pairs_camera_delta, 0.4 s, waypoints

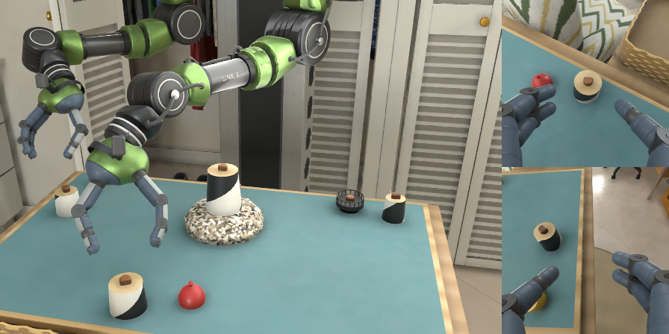R -396 -34 1016, -9 94 -33, -99 -6 11, 62, tips 0 -40 146, 12 39 147, -12 39 147. L -178 102 730, 17 93 -32, -97 11 -21, 68, tips 0 43 146, 12 -42 147, -12 -42 147. Base. Camera 499, 0 -90 -43

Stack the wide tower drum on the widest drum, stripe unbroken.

R: position x=+0 y=+0 z=+0 grip=+1 thumb thumb_x=+0 thumb_y=+0 thumb_z=+0 index index_x=+0 index_y=+0 index_z=+0 middle middle_x=+0 middle_y=+0 middle_z=+0 | L: position x=+2 y=+32 z=-9 rotation rx=+0.3 ry=-0.4 rz=+0.2 thumb thumb_x=+0 thumb_y=+0 thumb_z=+0 index index_x=+0 index_y=+0 index_z=+0 middle middle_x=+0 middle_y=+0 middle_z=+0 | base forward=+0 left=+0 turn_left=+0.0
